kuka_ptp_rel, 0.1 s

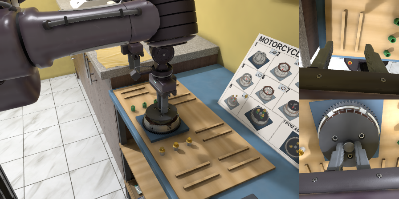R joints 94 9 -111 83 -70 5 -15, 484 -7 86, 1 0 -100, 1 100 0, 19. L joints 103 48 -116 101 -72 5 -38, 480 242 121, 0 0 -100, 0 -100 0, 56. Torso joints 772. Base. Camera 178 -635 580, 32 77 -55, 91 -40 -4

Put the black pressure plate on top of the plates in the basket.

R: PTP_REL {A1 -0.49, A2 -0.17, A3 -0.31, A4 -0.46, A5 0.42, A6 -0.28, A7 -0.23}
R: GRIP(0.5)
